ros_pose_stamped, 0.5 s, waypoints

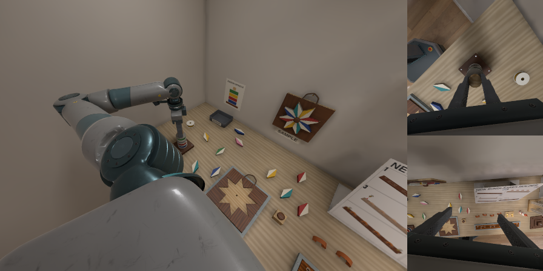R 723 -39 527, 0 0 -100, 0 -100 0, 128. L 250 594 127, 0 0 -100, 36 93 0, 33. Base. Head 60 46. Camera 95 73 658, 35 59 -73, 86 -50 0
right_pose: {position: {x: 0.7231, y: -0.0387, z: 0.5271}, orientation: {x: 1.000, y: 0.000, z: -0.001, w: 0.001}}
right_gripper: {position: 0.1280}
left_pose: {position: {x: 0.2502, y: 0.5942, z: 0.1268}, orientation: {x: -0.183, y: -0.983, z: 0.001, w: 0.001}}
left_gripper: {position: 0.0325}
base: {forward: 0.0000, left: 0.0000, turn_left: 0.000}
head: {pan: 1.042, tilt: 0.808}

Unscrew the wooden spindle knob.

right_pose: {position: {x: 0.7229, y: -0.0390, z: 0.5272}, orientation: {x: 1.000, y: 0.000, z: -0.001, w: 0.001}}
left_pose: {position: {x: 0.2502, y: 0.5935, z: 0.1266}, orientation: {x: 0.175, y: -0.985, z: 0.001, w: 0.002}}
left_gripper: {position: 0.0228}
base: {forward: 0.0000, left: -0.0001, turn_left: 0.000}
head: {pan: 1.039, tilt: 0.806}
